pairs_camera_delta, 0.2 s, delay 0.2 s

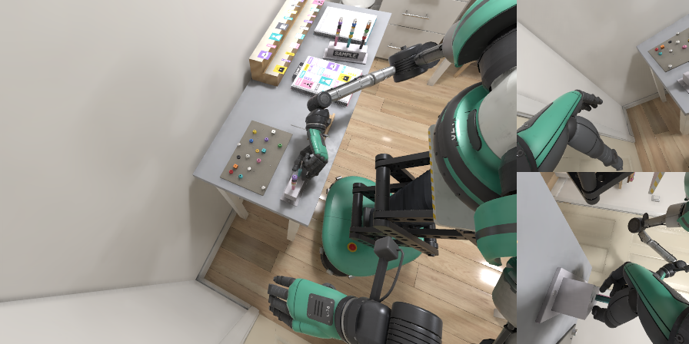R 134 3 725, -61 73 31, 58 68 -45, 16, tips 15 24 124, 15 66 125, 6 43 74, -10 40 65, -22 39 58. L 94 236 458, 10 39 92, 97 16 -17, 96, tips 15 12 123, 21 -106 124, 4 -106 125, -13 -107 122, -28 -104 102. Base. Camera 1537, -10 -39 -92

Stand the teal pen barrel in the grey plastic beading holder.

R: position x=-5 y=-22 z=-50 grip=+1 thumb thumb_x=+1 thumb_y=+2 thumb_z=+0 index index_x=+0 index_y=+2 index_z=+0 middle middle_x=+0 middle_y=+0 middle_z=+1 ring ring_x=+0 ring_y=+0 ring_z=+0 little little_x=+0 little_y=+0 little_z=+0 | L: position x=+0 y=+0 z=+0 | base forward=+0 left=+0 turn_left=+0.0
